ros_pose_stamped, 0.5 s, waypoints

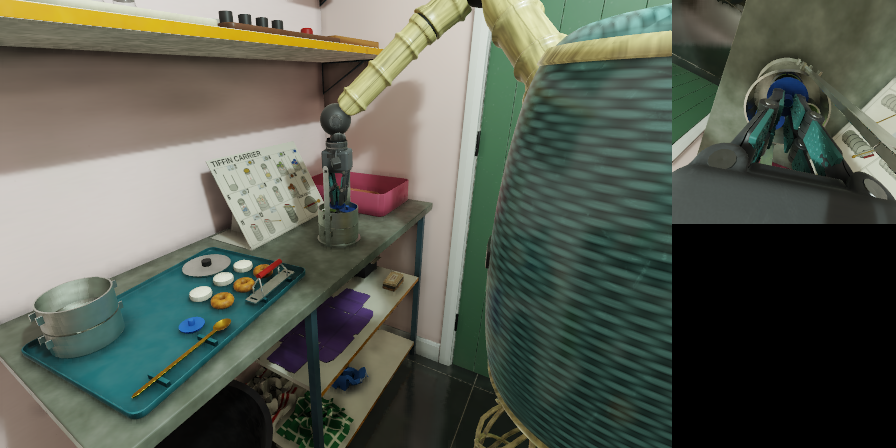R 648 -425 147, 0 -4 -100, 99 12 0, 12. Base. Camera 192 504 471, 42 -83 -37, -90 -44 -3
pose: {position: {x: 0.6475, y: -0.4252, z: 0.1465}, orientation: {x: 0.664, y: 0.748, z: -0.015, w: 0.016}}
gripper: {position: 0.0117}
base: {forward: 0.0000, left: 0.0000, turn_left: 0.000}

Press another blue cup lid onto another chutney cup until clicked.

pose: {position: {x: 0.6466, y: -0.4254, z: 0.1322}, orientation: {x: 0.664, y: 0.748, z: -0.015, w: 0.016}}
gripper: {position: 0.0077}
base: {forward: 0.0001, left: 0.0000, turn_left: 0.000}
